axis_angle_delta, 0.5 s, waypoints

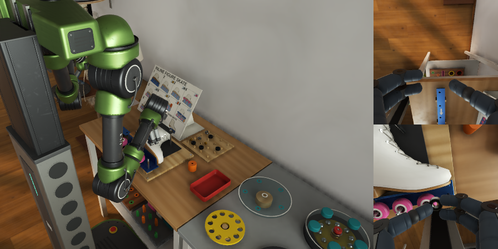R 303 -74 158, 0 -1 -100, -18 -98 1, 9, tips 0 -13 128, 12 14 131, -12 12 130. L 374 602 182, 0 -1 -100, 98 -20 0, 39, tips 0 28 129, 12 -27 131, -12 -27 131. Base. Camera -333 -908 960, 60 57 -56, 71 -71 3

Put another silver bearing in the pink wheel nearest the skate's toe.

right position: -5.5 3.9 -4.5; rotation: 0.38 0.15 0.91 1.1; gripper: 0.0; thumb: 0.0 0.8 -0.5; index: 0.0 -0.8 -0.4; middle: 0.0 -0.4 -0.2
left position: 0.0 0.0 0.0; rotation: 0.38 -0.92 -0.01 0.2; thumb: 0.0 -0.1 0.0; index: 0.0 0.0 0.0; middle: 0.0 0.0 0.0
base: -0.1 0.0 0.0
